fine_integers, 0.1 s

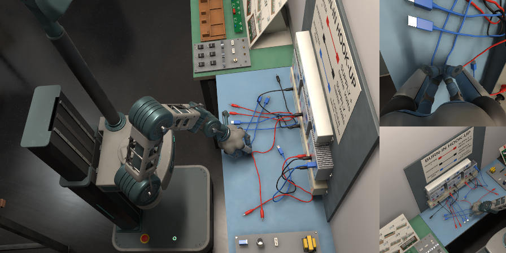R 456 52 22, 47 3 -88, 67 -67 33, 0, tips 0 -8 159, 9 0 161, 0 8 161, -9 0 159. Base. Camera 469 -580 1377, -15 48 -87, 99 3 -16
45559,5227,2185,26394,11859,6792,0,0,-754,15927,936,0,16101,0,825,16059,-891,0,15881,0,0,0

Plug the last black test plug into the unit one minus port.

44866,2633,1975,26274,12243,6712,0,0,2864,13177,-4244,0,11277,0,-4257,11311,3805,0,11565,-1,0,-5
